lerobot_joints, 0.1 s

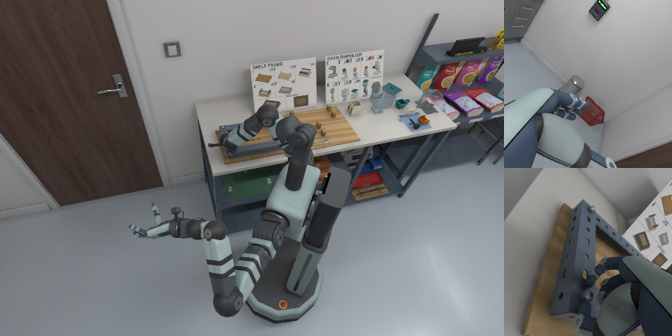R joints 151 -9 17 116 44 -31 73, 448 -237 883, -1 1 -100, 19 -98 -1, 7, tips 10 28 90, 20 58 91, 6 37 59, -8 35 52. L joints 159 83 79 125 85 21 61, 463 396 1181, 93 -38 -5, -34 -88 34, 81, tips 13 10 103, 18 -89 104, 3 -89 105, -11 -90 102. Torso joints 600. Base. Camera -39 751 2081, 22 -60 -77, -92 -39 4
{"right_j1.pos": 151.1, "right_j2.pos": -9.0, "right_j3.pos": 16.6, "right_j4.pos": 115.9, "right_j5.pos": 43.8, "right_j6.pos": -31.4, "right_j7.pos": 73.5, "right_grip.pos": 8, "right_thumb_x.pos": 10.3, "right_thumb_y.pos": 28.5, "right_thumb_z.pos": 89.6, "right_index_x.pos": 19.6, "right_index_y.pos": 58.3, "right_index_z.pos": 91.1, "right_middle_x.pos": 5.6, "right_middle_y.pos": 37.3, "right_middle_z.pos": 59.2, "right_ring_x.pos": -8.4, "right_ring_y.pos": 35.2, "right_ring_z.pos": 51.8, "left_j1.pos": 158.6, "left_j2.pos": 82.6, "left_j3.pos": 79.3, "left_j4.pos": 124.8, "left_j5.pos": 84.8, "left_j6.pos": 20.7, "left_j7.pos": 61.0, "left_grip.pos": 100, "left_thumb_x.pos": 12.6, "left_thumb_y.pos": 10.3, "left_thumb_z.pos": 103.3, "left_index_x.pos": 17.7, "left_index_y.pos": -89.0, "left_index_z.pos": 104.3, "left_middle_x.pos": 3.4, "left_middle_y.pos": -89.5, "left_middle_z.pos": 105.3, "left_ring_x.pos": -10.6, "left_ring_y.pos": -90.1, "left_ring_z.pos": 102.1, "t1.pos": 599.6, "forward.pos": 0.0, "left.pos": 0.0, "turn_left.pos": 0.0}

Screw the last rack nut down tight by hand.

{"right_j1.pos": 151.1, "right_j2.pos": -9.0, "right_j3.pos": 16.6, "right_j4.pos": 116.0, "right_j5.pos": 43.9, "right_j6.pos": -31.4, "right_j7.pos": 73.5, "right_grip.pos": 0, "right_thumb_x.pos": 3.7, "right_thumb_y.pos": 34.6, "right_thumb_z.pos": 89.1, "right_index_x.pos": 25.6, "right_index_y.pos": 52.2, "right_index_z.pos": 90.6, "right_middle_x.pos": 5.6, "right_middle_y.pos": 37.3, "right_middle_z.pos": 58.4, "right_ring_x.pos": -8.4, "right_ring_y.pos": 35.2, "right_ring_z.pos": 51.2, "left_j1.pos": 158.6, "left_j2.pos": 82.6, "left_j3.pos": 79.3, "left_j4.pos": 124.8, "left_j5.pos": 84.8, "left_j6.pos": 20.7, "left_j7.pos": 61.0, "left_grip.pos": 100, "left_thumb_x.pos": 12.6, "left_thumb_y.pos": 10.3, "left_thumb_z.pos": 103.3, "left_index_x.pos": 17.7, "left_index_y.pos": -89.0, "left_index_z.pos": 104.3, "left_middle_x.pos": 3.4, "left_middle_y.pos": -89.5, "left_middle_z.pos": 105.3, "left_ring_x.pos": -10.6, "left_ring_y.pos": -90.1, "left_ring_z.pos": 102.1, "t1.pos": 599.6, "forward.pos": 0.0, "left.pos": 0.0, "turn_left.pos": 0.0}
